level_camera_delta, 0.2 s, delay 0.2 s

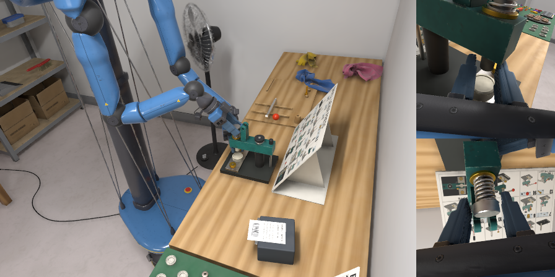R 37 750 1012, 65 75 -11, 16 0 99, 43. L 38 860 1023, 9 12 -99, -100 0 -9, 28. Base. Camera 1717, -6 61 79, 100 10 0

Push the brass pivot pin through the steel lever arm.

R500493500 L501483564510501494500 B500500500
